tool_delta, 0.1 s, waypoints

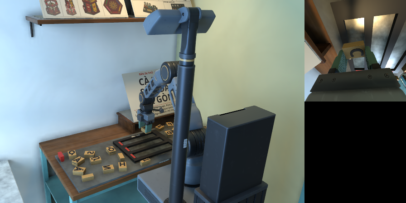R -16 705 1445, -3 100 5, 63 6 -78, 49. Base. Camera 790, 1 35 94, 100 -4 0

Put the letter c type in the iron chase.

R535505508500500501491 B500500500
